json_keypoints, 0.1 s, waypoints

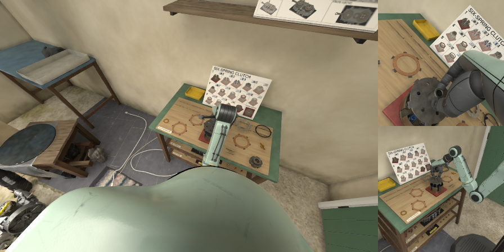R 545 81 157, 1 0 -100, 96 27 1, 8, tips 19 37 149, 21 75 150, 8 54 76, -14 52 67. Base. Camera 58 20 767, 53 25 -81, 43 -90 0
{"arm": {"points": [543.4, 81.2, 276.7, 531.0, 77.7, 156.5, 558.1, 85.2, 156.8], "thumb": [19.5, 37.2, 148.5], "index": [21.1, 74.7, 149.9], "middle": [8.5, 54.1, 75.9], "ring": [-13.7, 51.8, 67.1]}, "base": [0.0, 0.0, 0.000]}

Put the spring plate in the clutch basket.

{"arm": {"points": [543.3, 74.4, 254.7, 533.9, 71.5, 134.6, 553.1, 77.1, 134.7], "thumb": [20.6, 49.3, 145.5], "index": [22.8, 62.9, 146.2], "middle": [8.5, 54.3, 76.0], "ring": [-13.7, 51.9, 67.0]}, "base": [0.0, 0.2, 0.000]}
